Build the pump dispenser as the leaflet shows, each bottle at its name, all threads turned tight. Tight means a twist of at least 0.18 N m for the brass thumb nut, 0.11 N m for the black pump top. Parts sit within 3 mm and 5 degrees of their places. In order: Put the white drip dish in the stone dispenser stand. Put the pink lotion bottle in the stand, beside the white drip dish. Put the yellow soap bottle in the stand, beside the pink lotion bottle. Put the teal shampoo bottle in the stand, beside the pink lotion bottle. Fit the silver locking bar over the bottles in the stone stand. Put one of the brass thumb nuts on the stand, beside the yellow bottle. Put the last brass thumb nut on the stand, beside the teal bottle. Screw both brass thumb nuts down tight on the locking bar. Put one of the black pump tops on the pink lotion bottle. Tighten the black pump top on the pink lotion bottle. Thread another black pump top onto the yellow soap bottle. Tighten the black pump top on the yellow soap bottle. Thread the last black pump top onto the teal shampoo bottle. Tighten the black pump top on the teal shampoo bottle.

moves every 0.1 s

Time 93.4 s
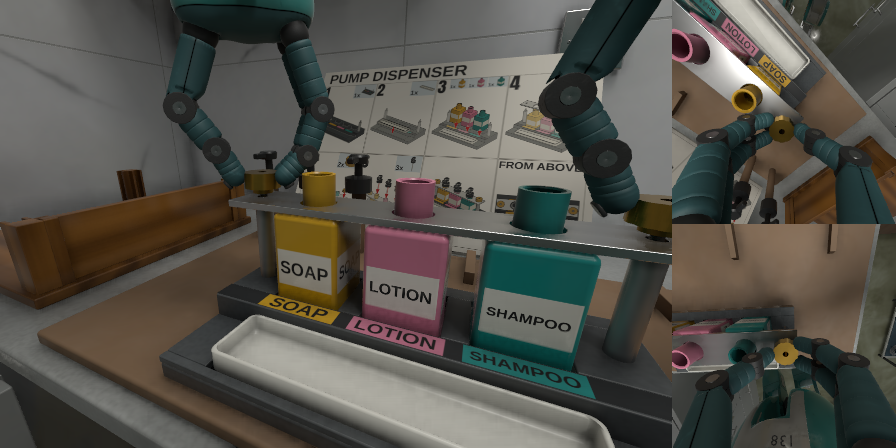C518 R539508286499600500591501458019t500481645i512518646m488518646e611460266 L486509309501600499404501473020t500518645i512482646m488481647e424423277 E504517

R501500500500504500500m500492498 L500500500500503500500t500489496i500507498
R501500500500523500500i500490497 L500500500500522500500
R501500500500544500500t500514495m500491497e501492497 L501500501500543500500t500491497i500506498
R501500500499555500500 L501500501500553499500
R501500500499557500500 L501500501500555499500t500490496
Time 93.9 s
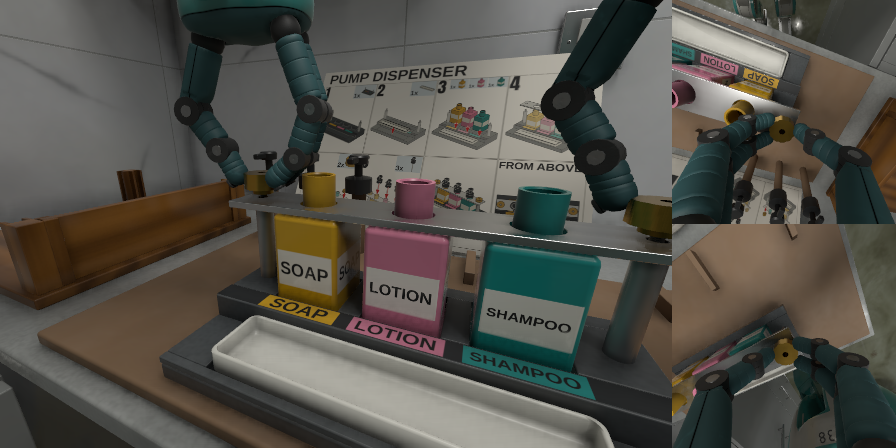C518 R539508286499600500556501417019t500481645i512517646m488518646e611458265 L486509309502600499403502526019t500518645i512482646m488481646e421427279 E504517

R501500500499556500500 L501500501500555500500
R501500500500556500500e501490497 L502500500501554500500t500490497i500505499m500508498e496510505
R501500499500557500500 L502500500501554499500t500489496i500506498m500509497
R501500499500557500500t500512496i500491497m500492498 L502500500500555499500t500487495i500507498m500510497
R501500499499556500500 L502500500500555500500t500486495
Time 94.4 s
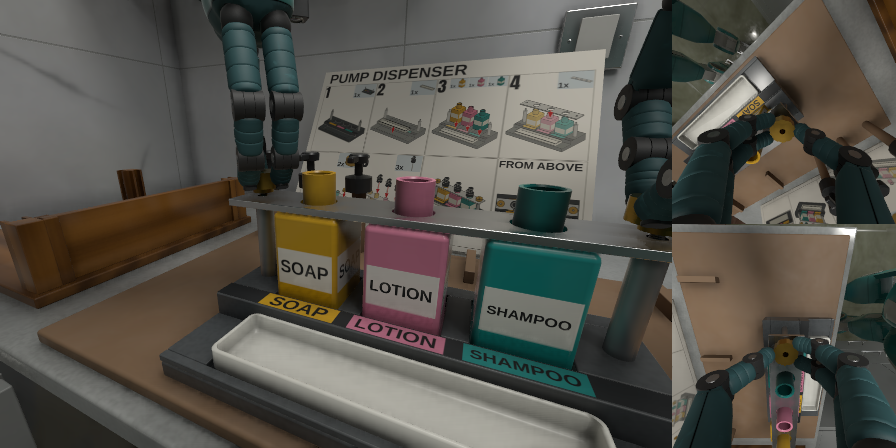C518 R540508286499600501455500411019t500482645i512517646m488518646e612454264 L486509309502600498471502596019t500518645i512483646m488482646e418433282 E504517

R501500499499556500500e500491497 L502500499500555500500e499509504
R501500499499557500500t500511496 L503500499500555500500t500487495
R501500499499557500500i500492497m500493497 L503500498500555499500
R501500499500557500500t500510496 L502500498500555499500
R501500499500557500500e499490497 L502500498500555499500t500488496e498508503
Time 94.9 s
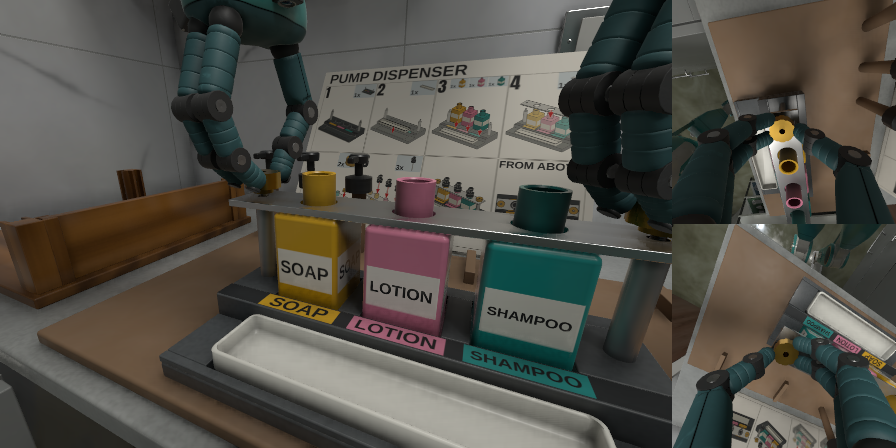C518 R540508285499600500400499495019t500482645i512518646m488518646e612450262 L486509309501600498567500574019t500518645i512483646m488482646e417439284 E504517

R500500499499556500500m500493498 L502500497501555500500
R500500499499556500500t500511496i500490497m500492498 L502500497501555500500
R500500499500557500500m500491498 L501500497500555500500
R500500499500557500500t500512496m500491497e498491497 L501500497500555500500t500490496i500506498m500509497
R500500500499556500500 L501501497500555500500
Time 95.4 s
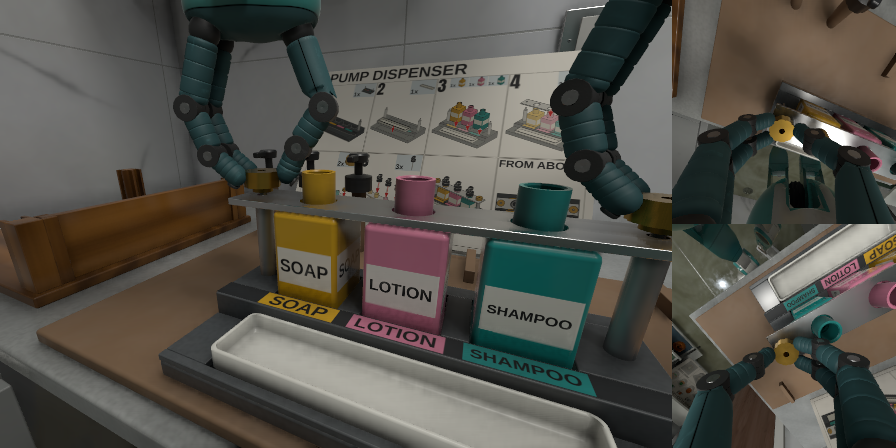C518 R539508285498600501447499585019t500482645i512518646m488518646e611445261 L486508309501600499598499481019t500518645i512482646m488481646e416444286 E504517

R500500500499556500500t500511496 L500501497500555500500i500505498
R500500500499557500500e498491498 L500501498499554499500e498506501
R500500500499557500500 L500500498500555500500
R500500500499557499500t500510496i500491497m500493498 L500500498500555500500
R500500500499557499500 L499501498500555500500t500493497i500504499m500507497
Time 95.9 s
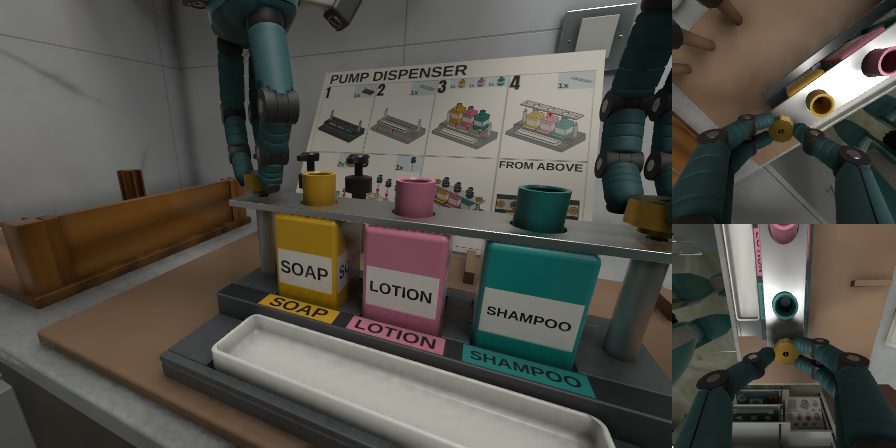C518 R539508285499600500548501588019t500482645i512518646m488518646e610441260 L486509309501600499535499406019t500517645i512482646m488481647e415448287 E504517

R501500500500556500500e498492497 L499500499500555499500i500505499m500508497
R501500500500552500500i500492497 L499500499500551499500
R501500500500533500500 L500500500500532500500t500492497m500509497
R501500500500513500500 Li500506498
Lt500490497m500510497
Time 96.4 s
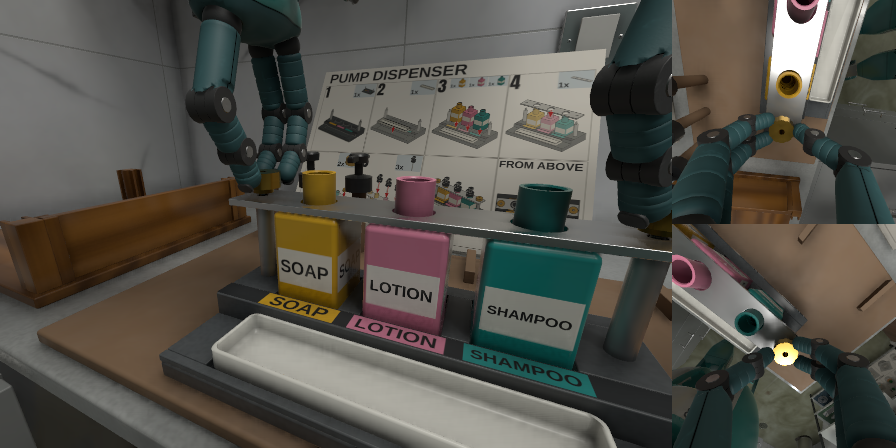C518 R539508286498600501594501535019t500481645i512517646m488518646e609439259 L486509308501600499467499406019t500518645i512482646m488481646e414452288 E504517

L500500499500500500500
hold
R501499499500498500500t500509497i500494498m500495498 L501500500500499500500t500493497i500504499m500508498
R501498499500494500500t500503499i500498499m500498499 L501498500500494500500t500498499i500502499m500503499
R501496499500486500500t500499500i500501500m500501500 L501496500500486500500t500501500i500499500m500499500
R501496499500469500500t500498500i500502500m500502500 L501496499500469500500t500502500i500498500m500498500e502491498
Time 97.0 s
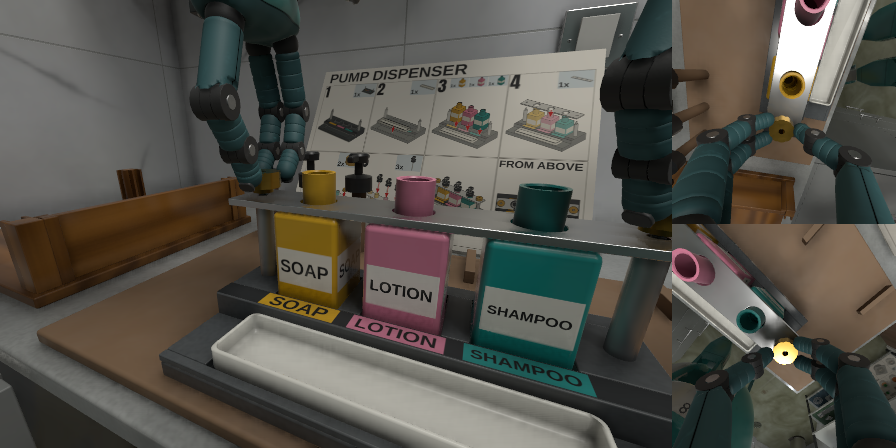C518 R539507285498600500592501540021t500480645i512518646m488518646e610439259 L486508308501600499473499404020t500519645i512482646m488480647e414451288 E504517

R501496499500453500500t500497500i500503500m500504500 L501496499500452500500t500503500i500497500m500497500e502487497
R501499499500446500500t500496500i500504500m500504500e501504502 L501498500500444501500t500503500i500496500m500497500e502489497
R500500500501445500500i500504500 L500500501499442501500i500498500
R500500500501444500500t500498500m500502500 L501500501499442500500m500499500
R501501500501444500500i500502500m500502501 L500501501500442500500t500502500i500499500e501490497
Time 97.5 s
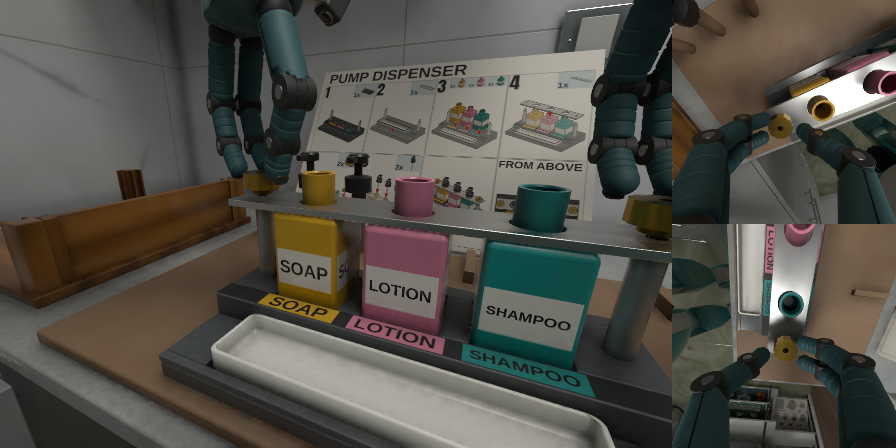C518 R539506285499600500516500599030t500476646i512523646m488522646e610442260 L487507308501600498569498428028t500522645i512478646m488476647e415446287 E504517

R501500500501445500500t500499500 L500500501500442501500t500502500
R500499500500445500500e501506502 L501499500500442500500t500502500
R500500500500444500500 L500500500500442500500i500499501
R500500501501444500500 L499500501499441500500t500501500
R501501501500445500500e501507502 L499501501499441501500e503490497
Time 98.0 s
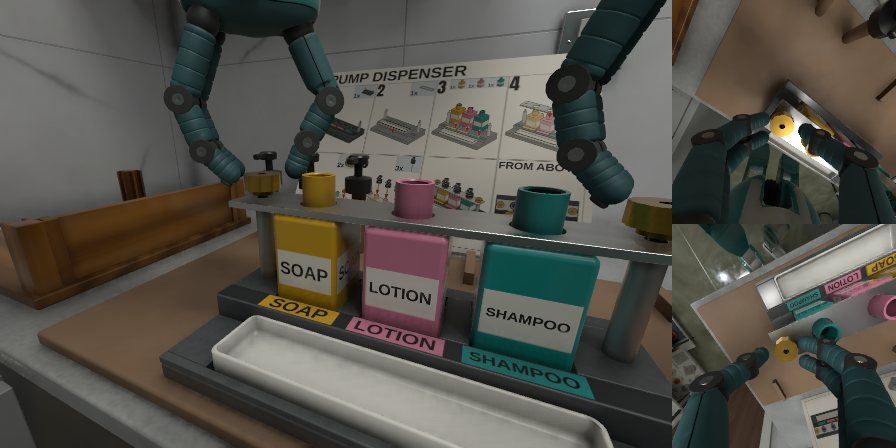C518 R540506285499600501423499564032t500475646i512524646m488524647e611447261 L486508309501600498596499528031t500525645i512476647m488476647e416442285 E504517

R501500501500445500500 L500499501500442501500
R500499501501444500500 L500499501500442500500
R500501501501444500500 L499500501500442500500e503489496
R499500501500445500500 L499500500499442501500
R500500500500445500500e500505502 L499500500499442500500
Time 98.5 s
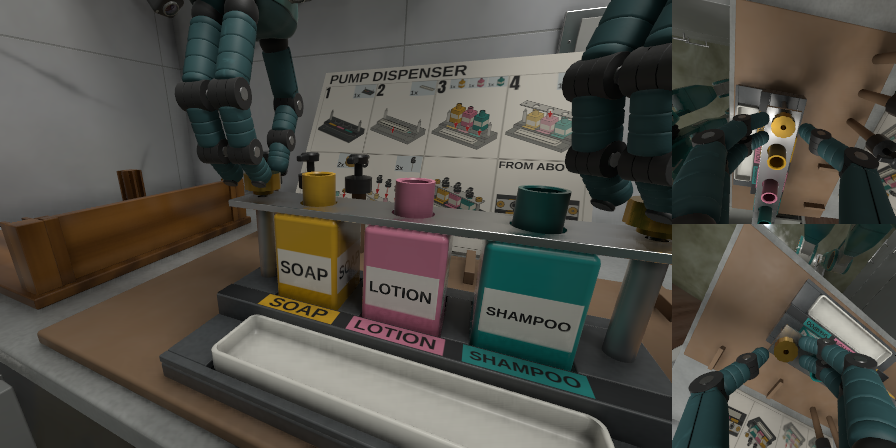C518 R540506286499600500406499466032t500475646i512524646m488524647e612451263 L486507309501600498520501598032t500525645i512476647m488476647e418435283 E504517

R500500500501445500500 L499500500500442500500
R499500501501445500500 L499499500500442501500e505486494
R499500501500444500500 L500500499499442501500
R499500500500444500500e500507503 L499500500500442500500
R499500500501445501500 L499501500500442500500
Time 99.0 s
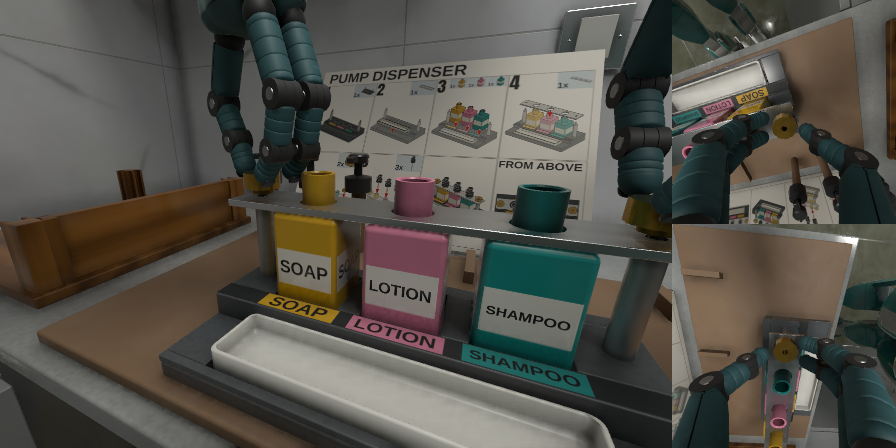C518 R539506286499600500482500402032t500475646i512524646m488524647e611455264 L486507309502600499422502563032t500525645i512476647m488476647e420429280 E504517

R499500500501445500500 L499501499500442500500e508484492
R499501499501444500500 L500503498499442500500
R499502499500444500500e499506502 L500503499499446500500
R500504500500445500500 L500503500499466501500
R500504500501449500500
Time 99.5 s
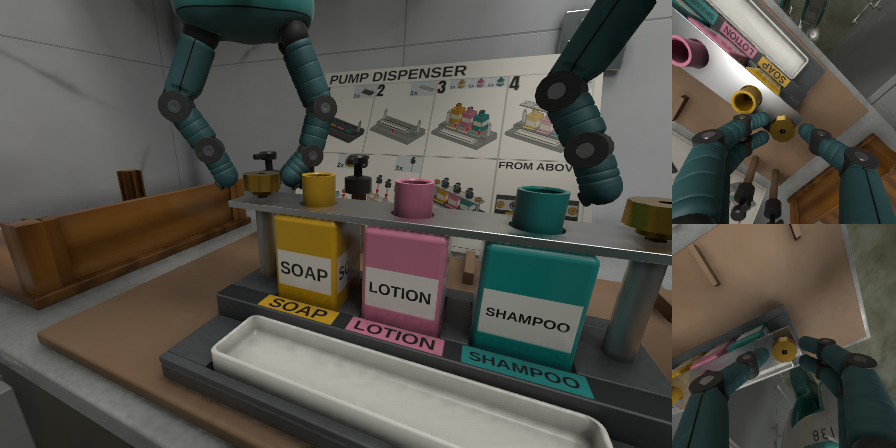C518 R539507286499600500575501434032t500475646i512524646m488524647e611459266 L486509309501600499403501474032t500525645i512476647m488476647e424422277 E504517

R499503500501468500500 L500501500500498500500
R499500500500488500500
hold
hold
Rt500504500i500496500m500495500 Lt500496500i500505500m500504500
Rt500505500i500495500m500494500 Lt500495500i500506500m500505500
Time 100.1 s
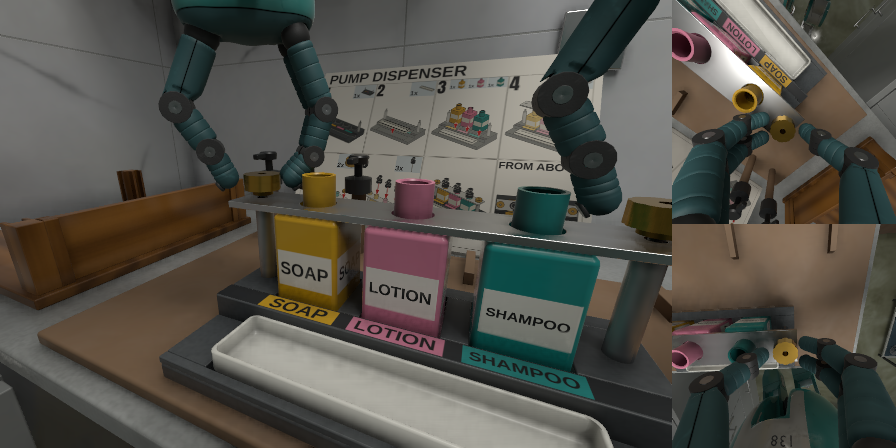C518 R539508286499600500591501458031t500476646i512523646m488523647e611461266 L486509309501600499404501473030t500524645i512477647m488476647e424422277 E504517

Rt500505500m500494500 Lt500495500i500506500m500505500
Rt500505500i500495500m500496500 Lt500498500i500501500m500502500
Rt500505498i500496499m500495498 Lt500495498i500504498m500504498
Rt500512495i500492497m500491496 Lt500488496i500509497m500509497
R501500500500504500500t500515494i500489496m500488495 L500500500500504500500t500484494i500512496m500512496
R501501500500523500500t500513495i500491497m500490497 L500500500500523500500i500511496
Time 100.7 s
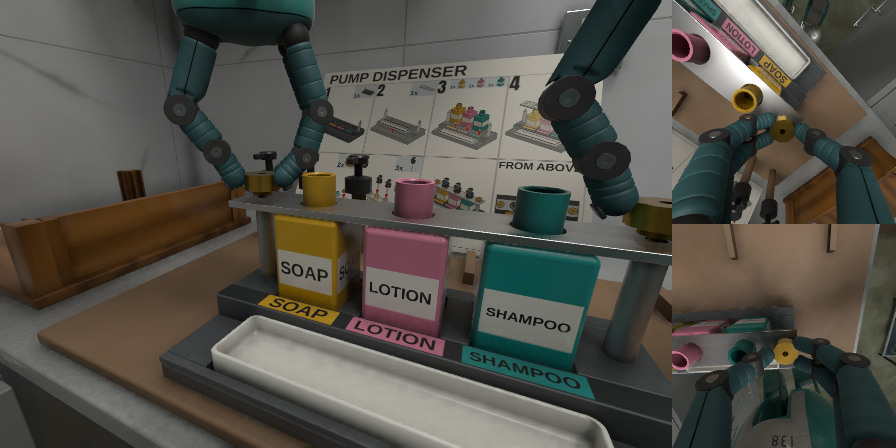C518 R539508286499600500590501456019t500481645i512518646m488517646e611461266 L486509309501600499403501475019t500519645i512483646m488482646e424422277 E504517

R501501500500544500500t500513495i500491497m500489497e501492498 L500500500501544500500t500485494i500512496
R501501500500554499500 L500500501501554500500t500486495i500511497
R501500500500557500500 L500500501500555500500t500487495m500510497
R502500500500557500500 L501500501500555500500i500510497m500509497
R502501500500557500500e501492497 L501500500500556500500t500488495
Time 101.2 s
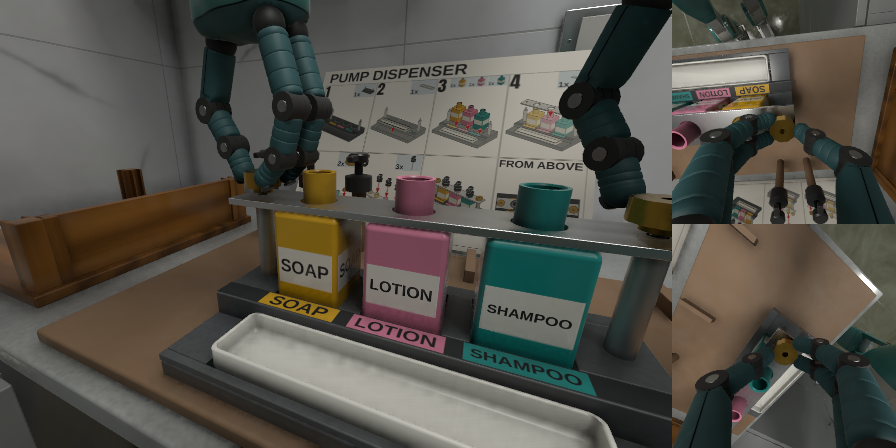C518 R539508286499600501517501401019t500481645i512517646m488517646e612457265 L486509309501600499422502563019t500519645i512483647m488482646e420429280 E504517

R502501500500556500500 L501500500500556500500t500488496i500509497m500508498
R502500500500556500500t500512496i500493498m500490497 L502501500500556500500t500489496e497509504
R502500500499557500500 L502501500500555499500i500508497
R502501499499557500500 L502500499500555500500m500507498
R501501499500557500500t500511496e501491497 L502501499500556500500t500489496
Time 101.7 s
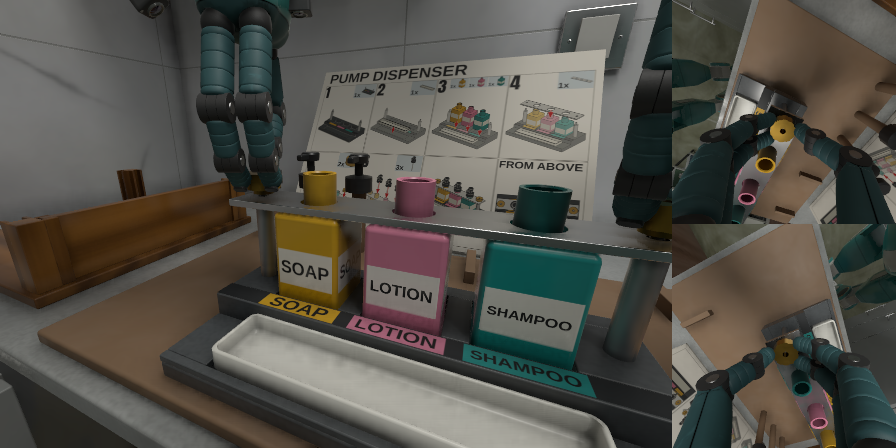C518 R540508286499600501422500437019t500482645i512518646m488518647e612453264 L486509309501600498515501599019t500519645i512483646m488483646e418435283 E504517

R501501499500557500500 L502501499500556500500t500490496m500506498
R501501499500556500500t500510497i500493498m500491497 L502500499500556499500
R501500499500556500500 L502501498500556499500e498508503
R501501499500557500500 L502501498500556499500
R501501499500557501500t500509497e500491496 L502500498500555500500
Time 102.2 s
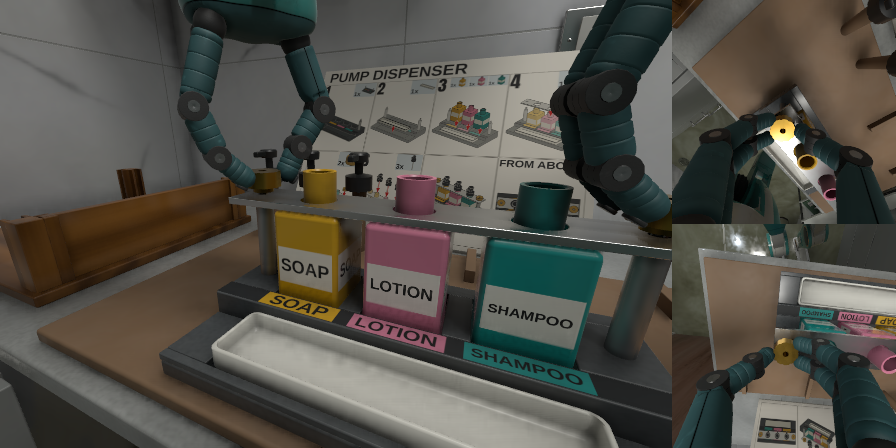C518 R540508285499600501407499537019t500482645i512518646m488518647e612449263 L486508309501600498593500537019t500519645i512483646m488482646e416441285 E504517

R501501499500556501500i500494498m500492497 L501501498500555500500
R500501499499556500500t500508497 L501501497500556499500t500489496i500509497m500508497
R500501499499557500500 L501501497500556499500
R500501499500557500500e498491497 L501501498500556500500e499506502
R500501499500557500500t500509497 L501501497500556500500
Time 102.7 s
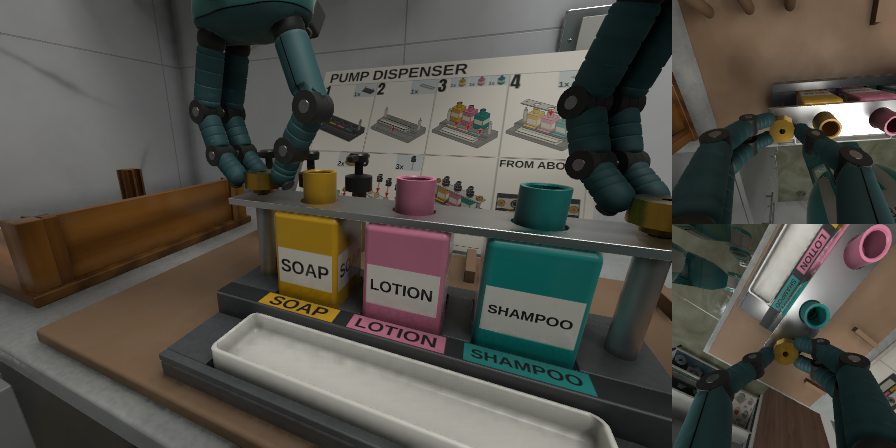C518 R539508285499600501486499599019t500481645i512518646m488518646e611445261 L486509309501600499579499439019t500519645i512483646m488482646e415446287 E504517

R500500500499556500500i500493498 L500501497500556500500t500488496i500510497
R500501500499556500500m500491497 L500501498500556500500
R500501500500557500500t500510496e498490497 L500501498500556500500
R500500500500557500500 L500501499500556500500t500489496
R501501500500553500500 L500501499500552500500e498505501
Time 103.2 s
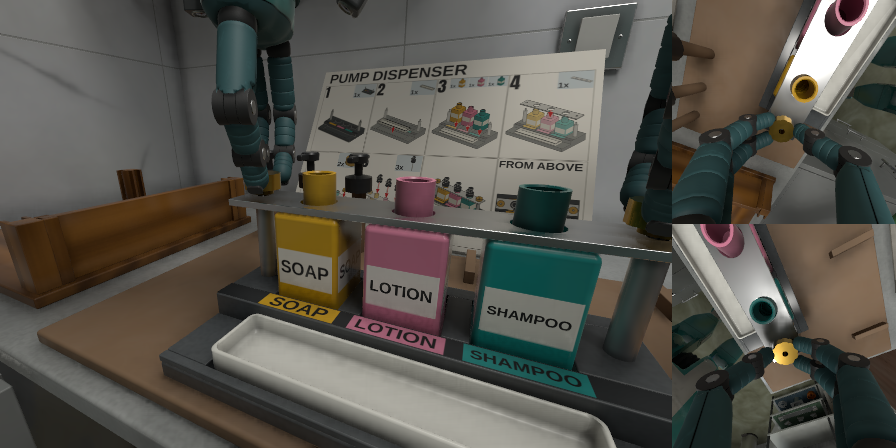C518 R539508285499600501580500561019t500481645i512518646m488517646e610441260 L486509309501600500487500401019t500518645i512482646m488481646e414451288 E504517

R501501500500533500500 L500501499499532500500
R501500500500512500500 L500500499499512500500
Rt500511496i500493498
Rt500512496
R501500500500498500500t500509497i500495498m500494498 L501500499500498500500t500493497i500507497m500507498
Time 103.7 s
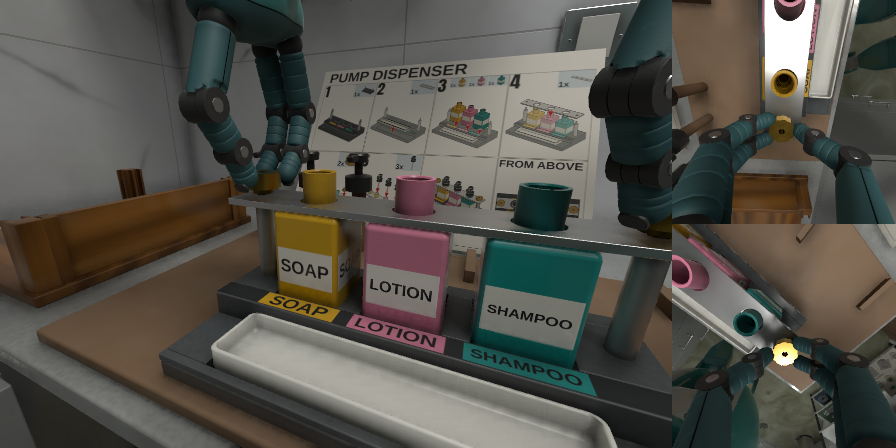C518 R539508285499600501594501534019t500481645i512517646m488517646e609440260 L486509308501600499458499409019t500518645i512482647m488481646e414451288 E504517

R501499499500494500500t500503499i500498499m500498499 L501499499500494500500t500498499i500503499m500502499
R501497499500486500500t500499500i500501500m500501500 L501497499500486500500t500501500i500499500m500499500
R501496499500469500500t500498500i500502500m500502500 L501496499500470500500t500502500i500498500m500498500
R501496499501453500500t500497500i500503500m500504500 L501496500500454500500t500503500i500497500m500497500
R500498499501446500500t500497500i500504500m500504500e502505501 L500498500500447500500t500504500i500496500m500497500e502490497
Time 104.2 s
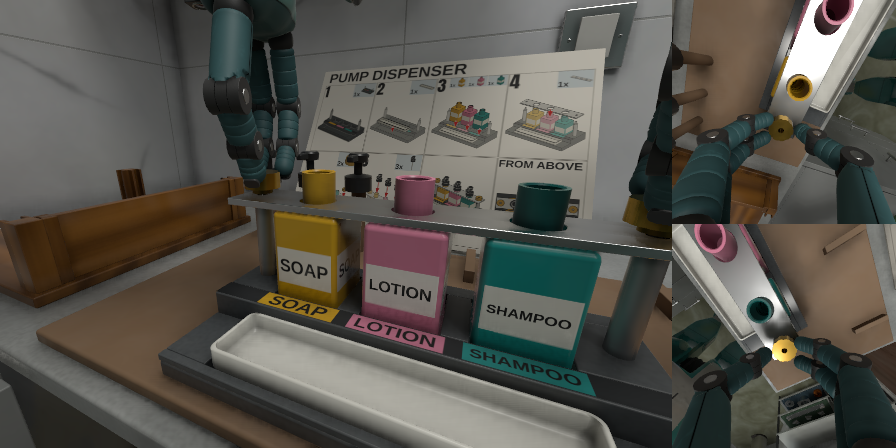C518 R539507285499600501577500563023t500479645i512519646m488518646e610441260 L486507308501600499490499400023t500520645i512481647m488478647e414449287 E504517

R500500500500445500500m500504500 L500500500499445500500
R500500500500444500500t500498500i500503500m500503500 L501500501499445500500t500502500i500497500m500499500
R501501500500444500500 L501501501500446501500e503491498
R501500500500445500500 L501500501500446501500t500501500
R500500500501445500500m500501500e500505502 L501499501500445500500t500501500
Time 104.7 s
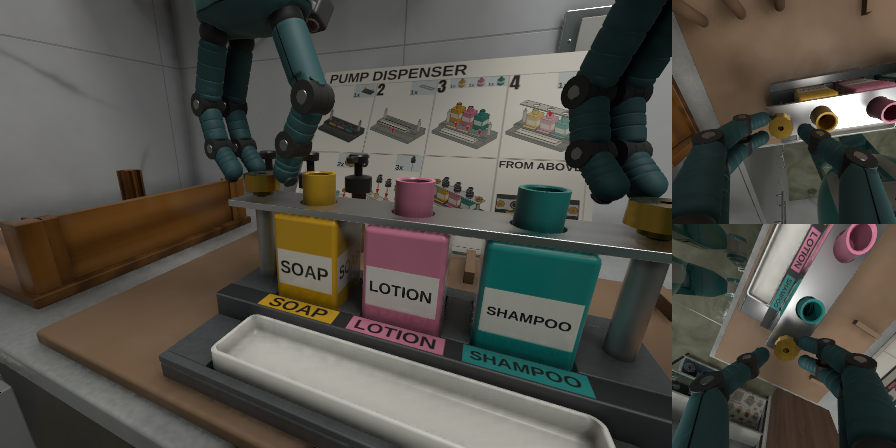C518 R540507285499600501475499597031t500475646i512523646m488523646e611446261 L487508309501600499585499448030t500524645i512476647m488476647e416445286 E504517

R500501500501444499500 L500500501500445500500
R501500501500444499500 L499500501500446500500e502489496
R501500501500445500500 L500500501500446500500t500501500
R500500500500445500500 L500500501500445500500
R500501500500444500500 L500501500499445500500
